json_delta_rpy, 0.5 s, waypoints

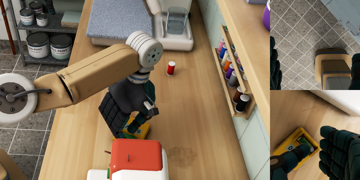R 429 -585 82, -20 -4 -98, -93 33 18, 19, tips 0 -24 180, 43 21 183, 14 21 183, -14 21 183, -43 21 183. L 654 242 60, 0 0 -100, 0 -100 0, 156, tips 0 97 180, 43 -93 183, 14 -93 183, -14 -93 183, -43 -93 183. Camera 26 -959 782, 54 47 -70, 71 -70 8

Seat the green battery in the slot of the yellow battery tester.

{"right": {"position": {"x": -3.4, "y": -7.0, "z": -4.7}, "rotation": {"roll": 4.7, "pitch": -1.7, "yaw": -0.3}, "thumb": {"thumb_x": 0.0, "thumb_y": -0.2, "thumb_z": -0.1}, "index": {"index_x": 0.0, "index_y": -0.6, "index_z": -0.1}, "middle": {"middle_x": 0.0, "middle_y": -0.6, "middle_z": -0.1}, "ring": {"ring_x": 0.0, "ring_y": -0.6, "ring_z": -0.1}, "little": {"little_x": 0.0, "little_y": -0.6, "little_z": -0.1}}, "left": {"position": {"x": -0.1, "y": 0.0, "z": -0.1}}}
